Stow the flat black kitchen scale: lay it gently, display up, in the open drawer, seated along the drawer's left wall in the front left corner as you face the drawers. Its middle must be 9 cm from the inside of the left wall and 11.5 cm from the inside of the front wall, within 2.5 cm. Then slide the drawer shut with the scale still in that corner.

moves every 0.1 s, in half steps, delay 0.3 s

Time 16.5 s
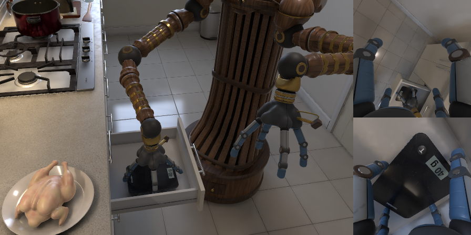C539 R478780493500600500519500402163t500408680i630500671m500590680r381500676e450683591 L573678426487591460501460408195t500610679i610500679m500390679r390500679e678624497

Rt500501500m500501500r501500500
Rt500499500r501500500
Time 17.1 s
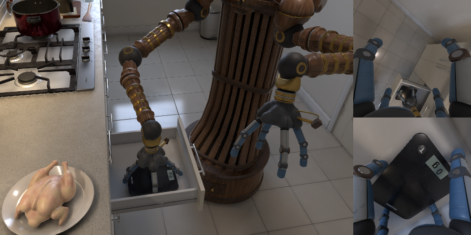C539 R478782493500600499518499402168t500405679i630500670m500592679r380500675e450684591 L573678426487591460501460408195t500610679i610500679m500390679r390500679e678624497

Rt500493500i511500491r490500495
Rt500497499i511500492r480500487
Ri509500492m500502499r484500488
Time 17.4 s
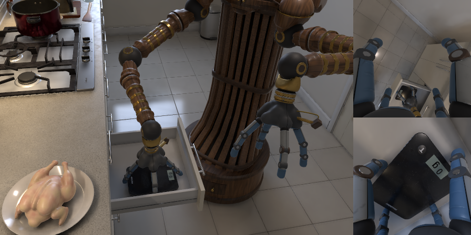C539 R478782493500600500518500402171t500403679i630500670m500594680r379500675e450684590 L573678426487591460501460408195t500610679i610500679m500390679r390500679e678624497

Ri508500493r489500491
Rt500499500i506500495r493500494
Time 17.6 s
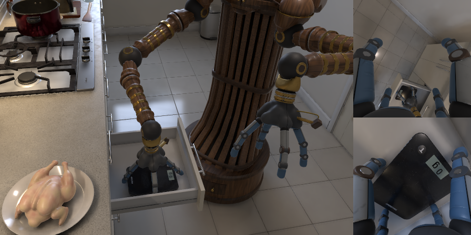C539 R478782493500600500518500402183t500398679i635500667m500601680r374500672e451684590 L573678426487591460501460408195t500610679i610500679m500390679r390500679e678624497

Rr495500496
Rm500501500
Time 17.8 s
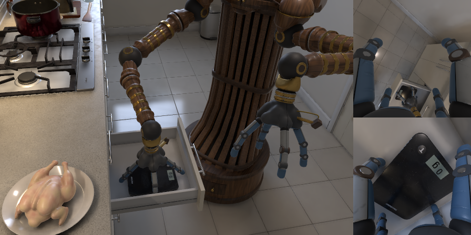C539 R478782493500600500519500402184t500398679i640500663m500602680r362500664e451684590 L573678426487591460501460408195t500610679i610500679m500390679r390500679e678624497

R496494504496506496500t500498500m500502500
R488488503491516491500t500499500m500501500
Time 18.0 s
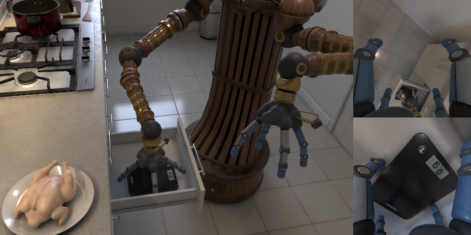C539 R478782493500600500519500402185t500398679i645500659m500602679r357500660e451684590 L573678426487591460501460408195t500610679i610500679m500390679r390500679e678624497

R484484505487524487500t500497500m500503500
R484482505485526485500t500499500m499500500
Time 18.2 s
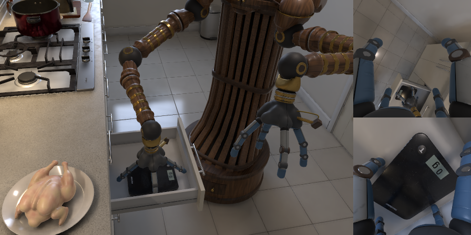C539 R478782493500600500519500402186t500397679i646500657m500603679r354500658e451684590 L573678426487591460501460408195t500610679i610500679m500390679r390500679e678624497

R482482503485526485500t500497500m500503500
R482484503485526485500t500499500m500501500
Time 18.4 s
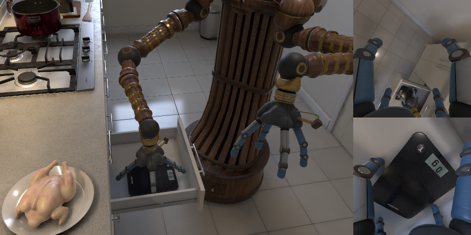C539 R477781493503600496513496401189t500396679i646500658m500604679r354500657e448685593 L573678426486591460501460408195t500610679i610500679m500390679r390500679e678624497

R484484503485524485500t500497500m500504500
R486486505485522487500e481514541
